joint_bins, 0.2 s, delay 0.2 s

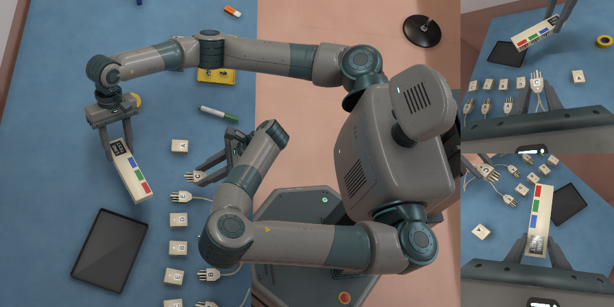R joints 69 26 -47 70 -95 101 -77, 720 -155 132, -8 46 -89, 92 38 11, 51. L joints 100 -1 -104 126 -120 99 124, 498 -67 136, 62 5 -78, -3 -100 -9, 34. Torso joints 661. Camera 669 511 1549, -16 -41 -90, -98 12 13

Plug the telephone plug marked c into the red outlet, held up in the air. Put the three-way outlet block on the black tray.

122 133 135 155 123 116 160 82 141 138 121 130 128 124 120 1 128
